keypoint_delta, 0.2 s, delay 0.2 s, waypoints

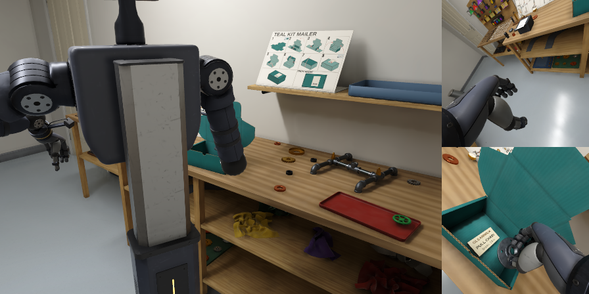R -1 479 1401, -1 100 0, 40 0 92, 23, tips 15 29 124, 21 67 125, 4 66 125, -13 62 122, -27 63 109. L -589 428 1066, 1 100 0, 11 0 -99, 61, tips 15 -9 125, 21 -85 125, 4 -85 125, -13 -86 122, -27 -88 109. Base. Camera 1381, 0 33 94, 100 1 0

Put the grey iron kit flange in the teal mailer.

R502591503506500514495500487t501517495i500489497m500493497r500500500l500500500 L500500499498501495499501505t500501500i500500500m500501499r500499500l500501500 B500500500
